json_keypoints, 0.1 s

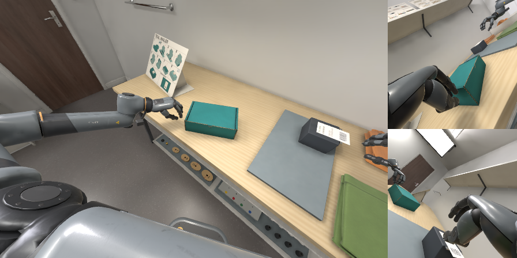R 475 -485 958, 59 50 -64, 45 45 77, 34, tips 17 22 124, 26 71 124, 6 72 125, -15 72 121. L 550 201 886, 28 -41 -87, -51 71 -49, 6, tips 17 -34 124, 24 -56 125, 6 -57 125, -13 -57 121. Base. Camera 125 19 1318, 63 16 -76, 24 -97 0
{"right": {"points": [404.9, -544.6, 1034.3, 463.3, -497.0, 937.1, 487.5, -472.7, 978.3], "thumb": [17.1, 21.5, 123.8], "index": [25.7, 71.3, 124.4], "middle": [5.6, 72.0, 124.5], "ring": [-14.8, 72.1, 121.2]}, "left": {"points": [516.6, 249.6, 990.8, 543.4, 210.0, 880.0, 556.7, 191.4, 893.0], "thumb": [16.7, -33.6, 123.8], "index": [24.3, -55.8, 125.2], "middle": [5.6, -56.9, 124.9], "ring": [-13.4, -56.7, 121.1]}, "base": [0.0, 0.0, 0.000]}

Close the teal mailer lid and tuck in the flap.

{"right": {"points": [406.0, -580.7, 1022.4, 472.0, -537.7, 927.9, 493.8, -512.2, 970.1], "thumb": [17.2, 21.3, 123.8], "index": [25.7, 71.5, 124.5], "middle": [5.6, 71.3, 124.4], "ring": [-15.3, 72.0, 121.2]}, "left": {"points": [526.7, 260.3, 965.2, 551.9, 210.8, 858.4, 559.9, 195.8, 869.1], "thumb": [16.7, -38.6, 123.8], "index": [23.4, -51.6, 125.1], "middle": [5.6, -50.9, 124.9], "ring": [-13.4, -51.7, 121.1]}, "base": [-0.1, 0.0, 0.000]}
